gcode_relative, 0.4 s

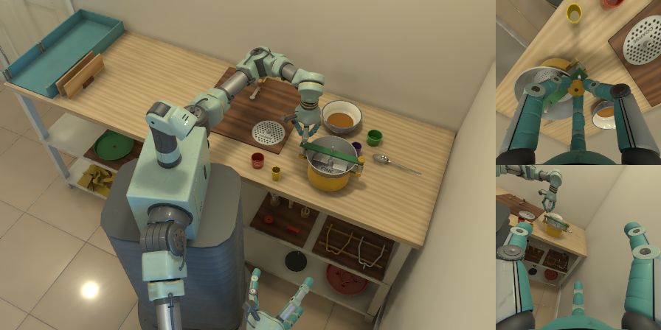R 379 -343 397, 37 92 -10, 93 -37 -3, 142, tips 0 -82 147, 71 41 147, -71 41 147. L 409 339 190, 0 0 -100, -86 52 0, 20, tips 0 16 146, 18 -10 146, -15 -9 146. Base. Camera 358 -790 1421, -9 62 -78, 99 12 -2

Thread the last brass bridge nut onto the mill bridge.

T2 G91 G1 X-1.8 Y2.1 Z-8.3 A0.0 B0.1 C5.7 S4.9
